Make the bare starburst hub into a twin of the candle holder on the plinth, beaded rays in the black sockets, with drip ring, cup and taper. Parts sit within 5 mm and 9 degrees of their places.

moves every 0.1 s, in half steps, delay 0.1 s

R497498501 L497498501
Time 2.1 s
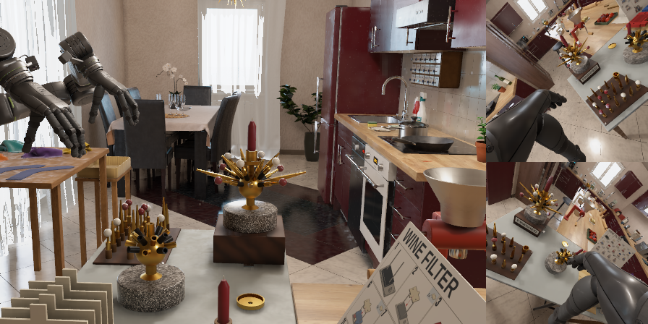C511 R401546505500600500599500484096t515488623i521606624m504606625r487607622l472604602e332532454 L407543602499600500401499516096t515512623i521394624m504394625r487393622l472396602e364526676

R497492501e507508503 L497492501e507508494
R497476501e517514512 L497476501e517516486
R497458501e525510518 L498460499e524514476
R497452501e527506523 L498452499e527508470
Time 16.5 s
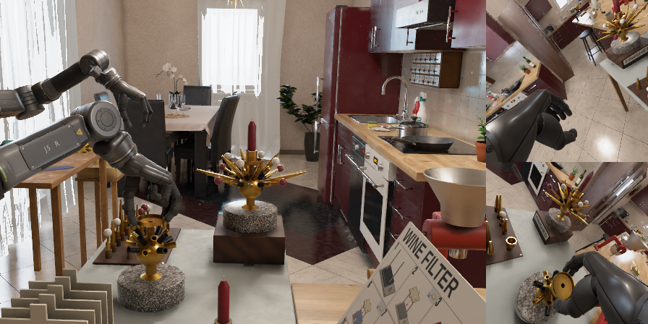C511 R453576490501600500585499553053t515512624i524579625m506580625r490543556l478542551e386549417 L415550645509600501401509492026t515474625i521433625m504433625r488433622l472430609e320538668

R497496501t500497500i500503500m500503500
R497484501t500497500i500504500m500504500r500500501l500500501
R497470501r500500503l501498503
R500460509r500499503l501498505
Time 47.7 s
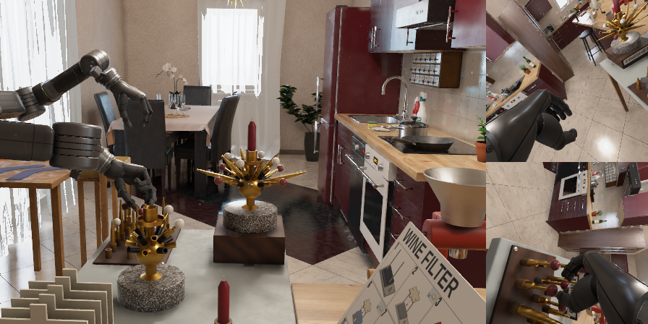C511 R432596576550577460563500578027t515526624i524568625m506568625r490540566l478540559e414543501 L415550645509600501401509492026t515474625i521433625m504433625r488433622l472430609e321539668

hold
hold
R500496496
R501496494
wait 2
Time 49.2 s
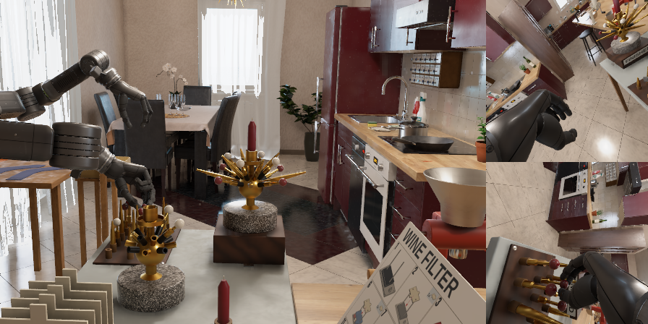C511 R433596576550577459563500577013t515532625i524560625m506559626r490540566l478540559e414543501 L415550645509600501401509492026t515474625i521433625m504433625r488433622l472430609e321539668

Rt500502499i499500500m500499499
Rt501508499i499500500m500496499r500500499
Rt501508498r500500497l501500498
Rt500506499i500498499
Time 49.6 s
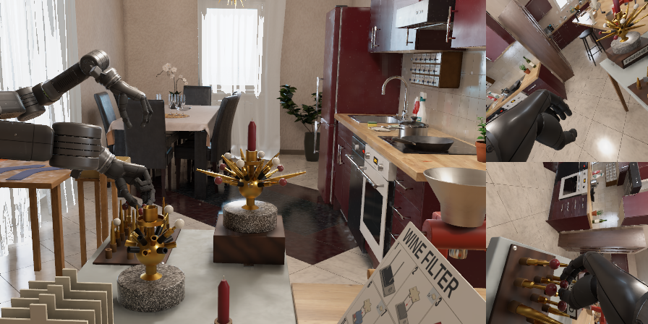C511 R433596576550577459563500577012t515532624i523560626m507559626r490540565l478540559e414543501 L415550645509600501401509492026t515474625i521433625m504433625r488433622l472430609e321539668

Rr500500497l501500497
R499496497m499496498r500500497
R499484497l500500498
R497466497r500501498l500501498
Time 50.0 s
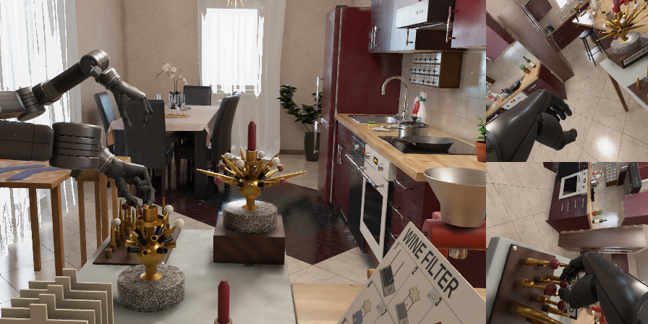C511 R433596576550577459563500577012t515532625i524559625m506559625r490540561l479540556e414543501 L415551645509600501401509492026t515474625i521433625m504433625r488433622l472430609e321539668

R498446495e503468497
R497428492e504458495
R495412482505502504500e507454479
R494402469509506509500e509456465
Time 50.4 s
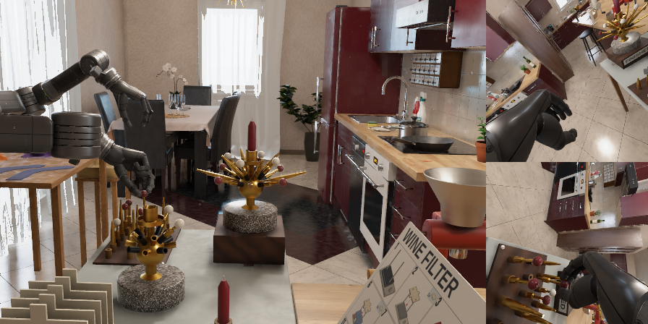C511 R432584575550577460563500577012t515532625i524559625m506559625r490541560l479541554e414538500 L415550645509600501401509492026t515474625i521433625m504433625r488433622l472430609e320538668

R495394452517508512500e510456448
R494400440523512517500t500506498r499501499e509464432 Le500502500
R496406435526514520500t500507498i499497499m500496499l500500499
R499416434530514522500t500508498r500501498
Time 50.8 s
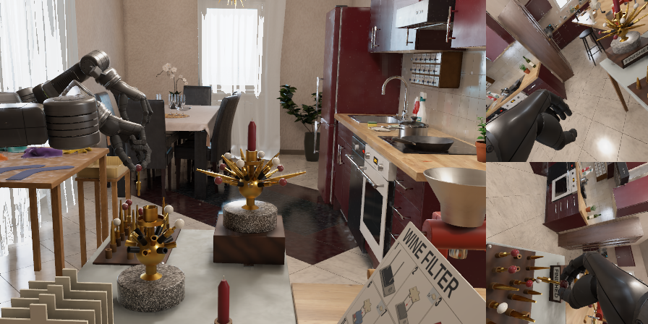C511 R431565566539586467568496573011t515533624i524559625m506559625r490541559l479541554e417530489 L415550645509600501401509492026t515474625i521433625m504433625r488433622l472430609e321539668

R503428431530512522500r500501498l500501498
R505432425530512522500
R508434418529512524500
R510438410531510525500t500507498
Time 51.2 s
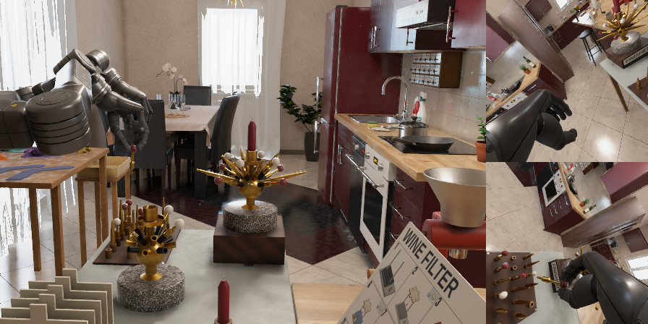C511 R431551553523596484575493566011t515533624i523559625m506559626r490542557l478542552e417528472 L415551645509600501401509492026t515474625i521433625m504433625r488433622l472430609e320538668

R515444404531508523500t500508498m500495498e475508390
R521450395530508522500r500500499e464508385
R525458391529506524500
R530466389527504523500t500507498m500496498
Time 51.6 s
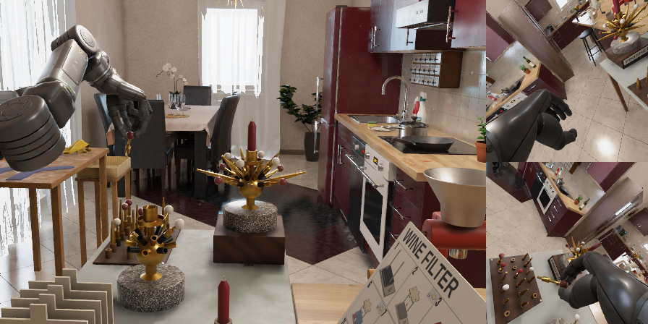C511 R434540534507600504580492560011t515533624i523559625m506558625r490542557l478542552e411529450 L415551645509600501401509492026t515474625i521433625m504433625r488433622l472430609e320538668

R536478387528502521500t500508498
R540488386527500519500
R544500388525498518500t500507498
R547508392521496516500
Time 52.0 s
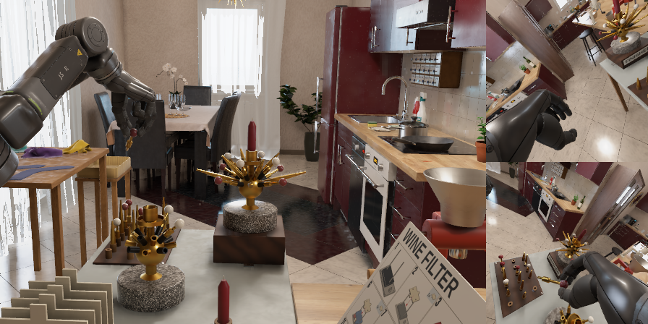C511 R441536512493597523581493558011t515533625i523559625m506558625r490542557l478542552e400535430 L415550645509600501401509492026t515474625i521433625m504433625r488433622l472430609e320539668

R551520396520494514500
R553528401520494514500t500508497
R556538405518492513500
R559544408517490510500e487512490
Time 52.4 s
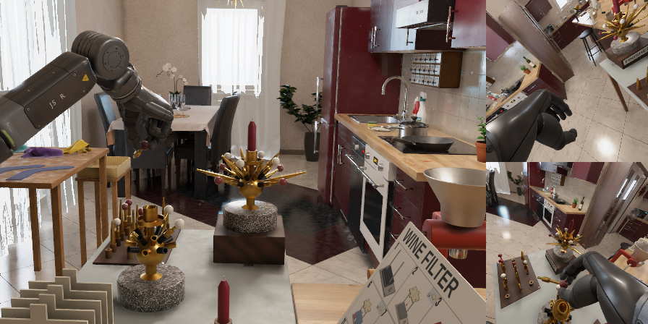C511 R451541492481591536580492560011t515533624i523559625m506558625r490542557l478542552e390540419 L415550645509600501401509492026t515474625i521433625m504433625r488433622l472430609e320539668

R558552414516488507500
R558556421515486507500
R560564426513486506500
R559570432510486502500
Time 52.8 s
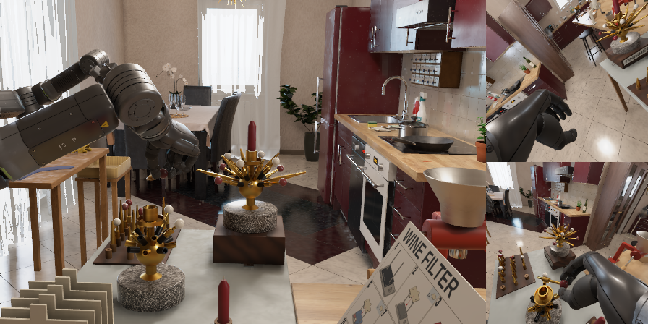C511 R463551475473585545575490566011t515533624i523559625m506558625r490542557l478542552e390543419 L415550645509600501401509492026t515474625i521433625m504433625r488433622l472430609e320538668

R558576439508490501500
R555580446504492500500
R548582458
R535580472500498500500
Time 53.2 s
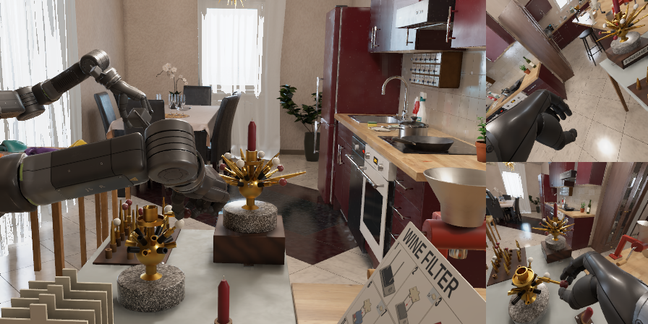C511 R475567463468582548570487570011t515533624i523559625m506558625r490542557l478542552e399546430 L415550645509600501401509492026t515474625i521433625m504433625r488433622l472430609e320538668

R518568489
R503554503498498499500
R489538515
R479524521t499505499i500498500
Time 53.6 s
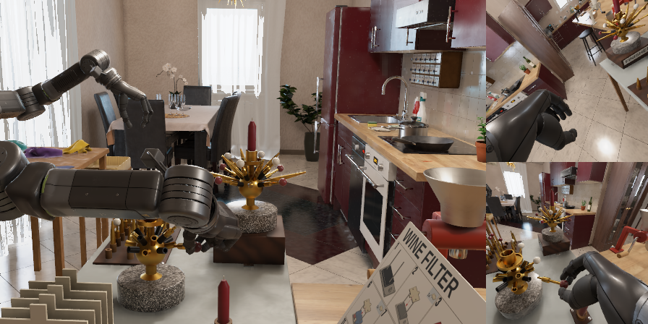C511 R478580462468582547569487571011t515533624i523559625m506558625r490542557l478542552e405546439 L415550645509600501401509492026t515474625i521433625m504433625r488433622l472430609e320538668

R482510516r500500501l501499501
Rr500500502
Rm500497499
hold
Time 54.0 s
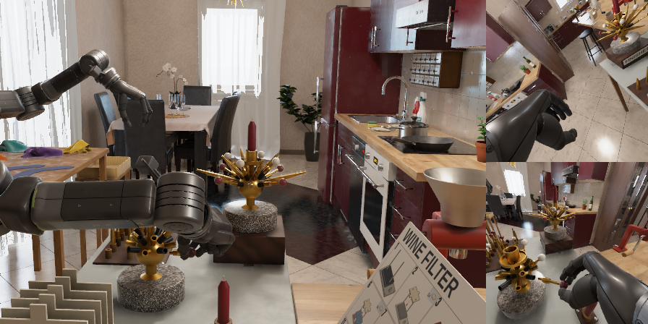C511 R476583464468582547569487571011t514532624i524559625m506558625r490542558l479541553e401552435 L415550645509600501401509492026t515474625i521433625m504433625r488433622l472430609e320538668

hold
hold
hold
R496496500
R495496502
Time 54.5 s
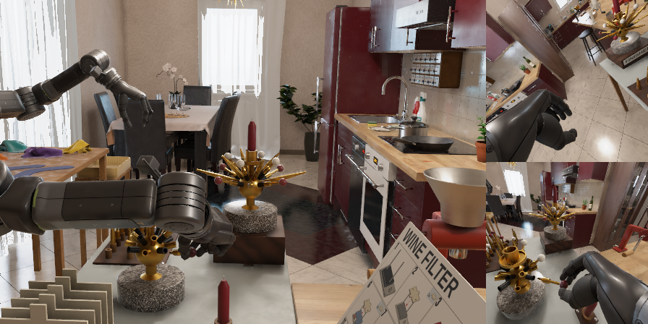C511 R476583464468582547569487571011t514533624i524559625m506558625r490542559l479541553e401552435 L415550645509600501401509492026t515474625i521433625m504433625r488433622l472430609e320538668

hold
hold
hold
R500498500501498503500
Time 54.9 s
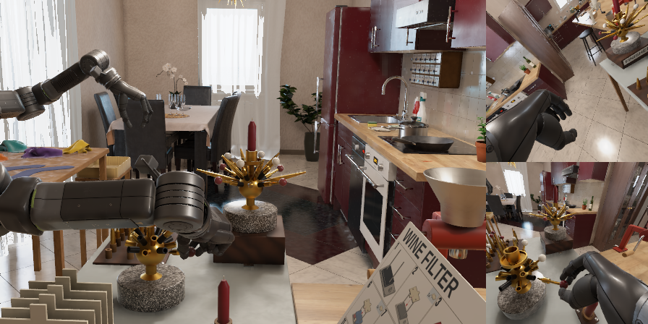C511 R476583465468582547569487571011t514533624i524559625m506558625r490542559l479541553e401552434 L415550645509600501401509492026t515474625i521433625m504433625r488433622l472430609e320538668

R501498503502494505500
R500498504504490506500
R500498504504490506500
R496498505
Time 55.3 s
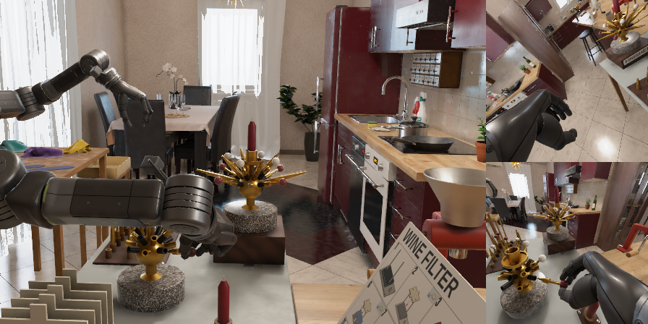C511 R476583465463580547567488574011t514533624i524559625m506558625r490542559l479541553e404549439 L415550645509600501401509492026t515474625i521433625m504433625r488433622l472430609e320538668

R492498507499496502500
R487500505
R487500509t501505499l500500501
R486504511
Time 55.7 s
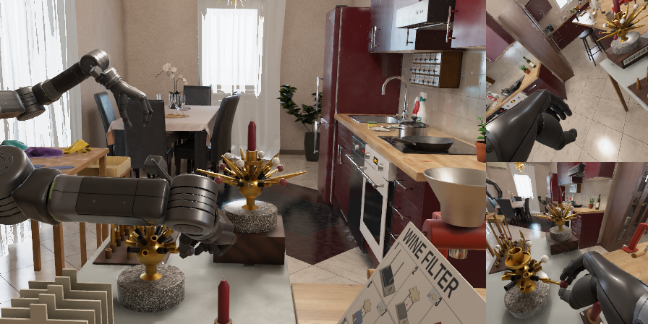C511 R475583466461580546565489575011t514533624i524559625m506558625r490542559l479541553e406548441 L415550645509600501401509492026t515474625i521433625m504433625r488433622l472430609e320538668

R484504515
R484502515
R485502513
hold
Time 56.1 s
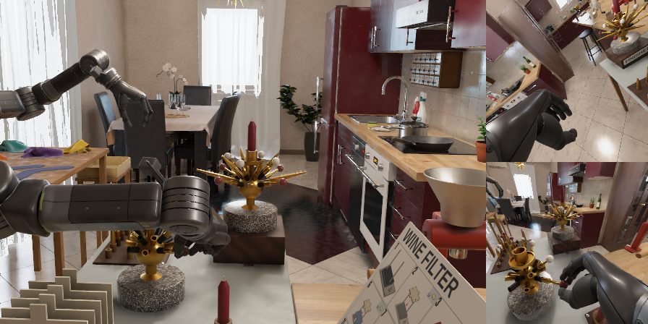C511 R472584469461580546565489575011t515533624i524559625m506558625r490542559l478541554e402553437 L415550645509600501401509492026t515474625i521433625m504433625r488433622l472430609e320538668

hold
R497498501
hold
hold
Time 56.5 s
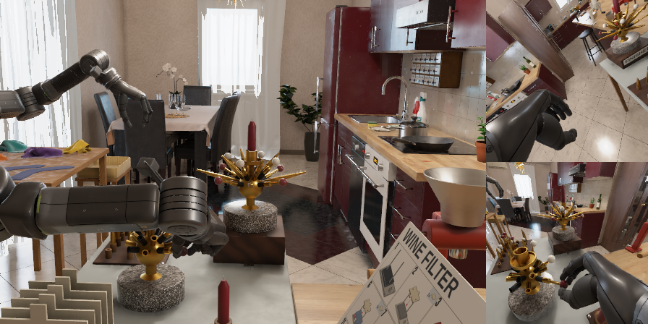C511 R472585470461580546565489575011t515532624i524559625m506558625r490542559l478541554e401554435 L415550645509600501401509492026t515474625i521433625m504433625r488433622l472430609e320538668

hold
R496498500501500498500t501504499
Rt500501500i500499500m500499500
R497498501t500499500i500501500m500501500
Rt500499500i500502500m500502500
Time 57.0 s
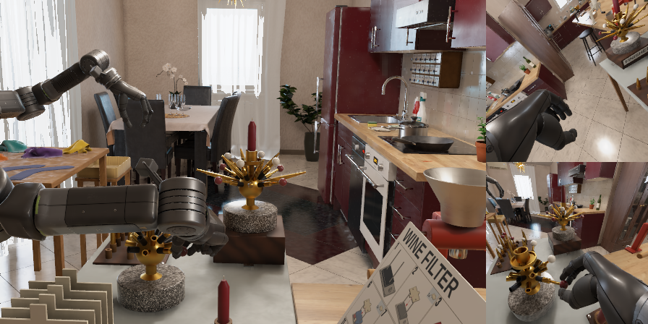C511 R472585470461580546565488575012t515532625i524559626m506559625r490542559l478541554e400554435 L415550645509600501401509492026t515474625i521433625m504433625r488433622l472430609e320538668

R497496501499500502500t500498500i500503500m500502500
R498494499t500498500i500503500m500503500
R503484493t500495500i500506500m500507500r500500501l500500501
R510472487t500495500i500506500m500507500r500498503l500500502
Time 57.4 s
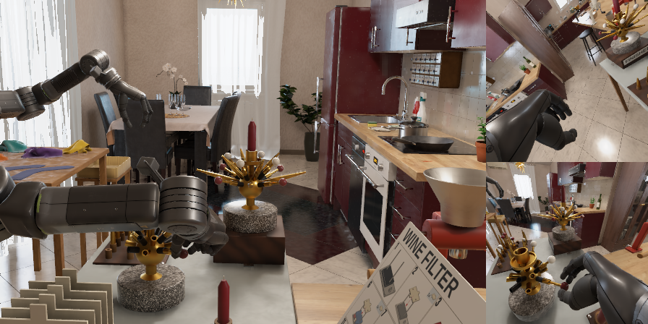C511 R472584470461580546565489575018t514529625i524562626m506562625r490542559l478541554e401554435 L415550645509600501401509492026t515474625i521433625m504433625r488433622l472430609e320538668

R513456486t501497500r500499504
R511446494r500499504l500500502
R502442516499500497500r500499503e501476492
R490444542497500497500r500500502l500500502
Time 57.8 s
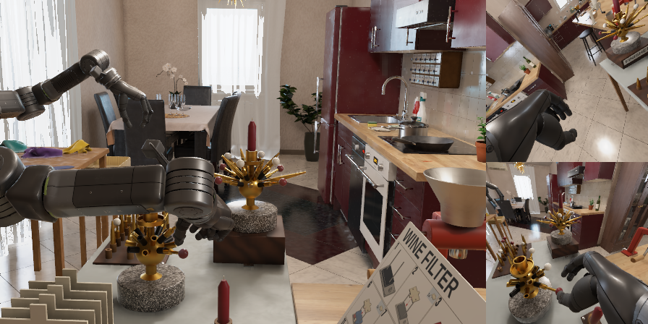C511 R475576468461580546565488575027t515526625i524568626m506568625r490541563l478541556e404548438 L415550645509600501401509492026t515474625i521433625m504433625r488433622l472430609e320538668

R474450567493500492500r500500502
R464458585488502488500
R455466600481502483500
R449474609479500478500l500499501
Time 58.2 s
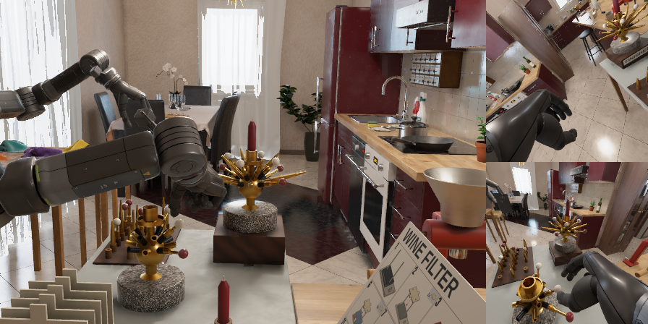C511 R470567482466585541565490575028t515525625i524568626m506568625r490540566l478541558e400549432 L415550645509600501401509492026t515474625i521433625m504433625r488433622l472430609e320539668

R447482612476500476500
R447488612476500476500l501499501e499492497
R447492612477500474500e509488509
R445498613475500473500
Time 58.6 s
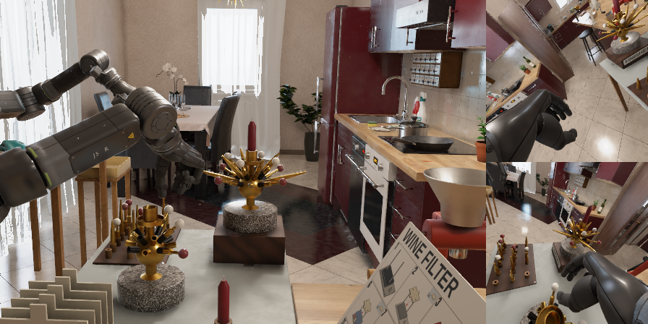C511 R461564503481595525564492577028t515525625i524568626m506568625r490540566l478539559e397549429 L415550645509600501401509492026t515474625i521433625m504433625r488433622l472430609e320539668

R444504611475500473500l500500501
R445506611474500475500
R446512610476502476500
R447516608476502476500
